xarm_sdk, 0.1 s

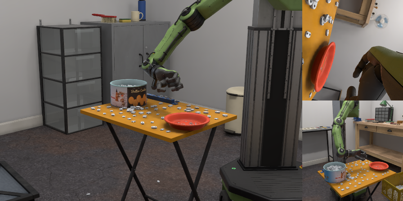R 252 -556 111, 92 -24 -32, 29 94 14, 11, tips 17 29 107, 18 65 108, 6 43 74, -10 40 66. Base. Camera 1751 -693 444, -97 5 -24, 5 100 1
arm.set_servo_cartesian([251.6, -556.2, 110.8, 155.5, 69.6, 139.5])
arm.set_gripper_position(94)
arm.move_thumb(17.1, 28.6, 106.6)
arm.move_index(17.7, 65.4, 108.1)
arm.move_middle(6.0, 43.1, 74.1)
arm.move_ring(-9.9, 40.5, 66.1)
base.move(0.0, 0.0, 0.0)

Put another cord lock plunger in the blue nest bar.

arm.set_servo_cartesian([267.8, -576.2, 106.0, 154.8, 55.4, 133.4])
arm.set_gripper_position(92)
arm.move_thumb(17.1, 28.4, 106.6)
arm.move_index(17.6, 65.2, 108.3)
arm.move_middle(5.9, 43.3, 73.7)
arm.move_ring(-9.9, 40.5, 66.2)
